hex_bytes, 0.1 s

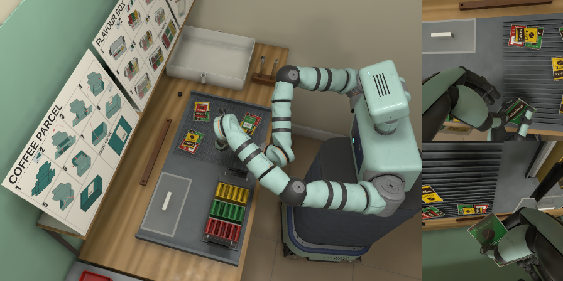R 129 1164 727, -60 -8 79, -57 74 -36, 0, tips 13 34 104, 18 44 105, 4 44 105. L 101 1120 685, 55 70 45, 65 -70 29, 22, tips 13 -22 104, 18 -57 105, 4 -57 105. Base. Camera 1343, 2 85 52, 100 -2 0

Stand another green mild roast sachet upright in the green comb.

800800800800800800FE280080080080080080080080080080480583882E7E683ECA87FF7BD800800841800800841800800800800
